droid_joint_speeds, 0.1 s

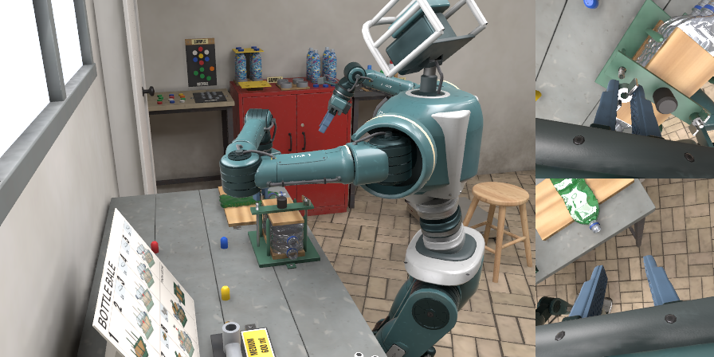R joints 42 79 -24 121 -96 83 16, 437 -343 248, 45 16 -88, 35 -94 1, 44. L joints 85 36 -81 107 -92 97 42, 426 119 173, 0 1 -100, -49 -87 -1, 16. Torso joints 441. Base. Camera -228 1258 728, 45 -82 -36, -88 -48 -2

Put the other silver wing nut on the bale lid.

[-0.01, 0.01, 0.00, 0.01, 0.01, -0.01, 0.00, 0.60, -0.03, -0.03, -0.03, -0.11, -0.05, -0.04, -0.08, 1.00, 0.000, 0.000, 0.000, 0.00]
